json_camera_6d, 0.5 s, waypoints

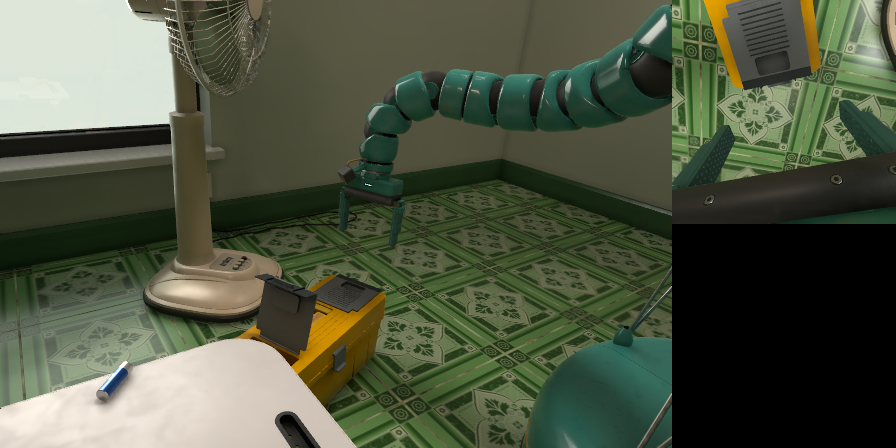R 67 17 1010, -10 94 32, -83 -25 49, 110. Camera 663, 5 -92 -39
{"arm": {"position": [0.067, 0.017, 1.010], "rotation": [-0.543, 0.213, -0.812, -0.834, -0.254, 0.490], "gripper": 0.110}}

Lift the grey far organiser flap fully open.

{"arm": {"position": [0.064, 0.050, 1.024], "rotation": [-0.543, 0.213, -0.812, -0.833, -0.255, 0.490], "gripper": 0.110}}
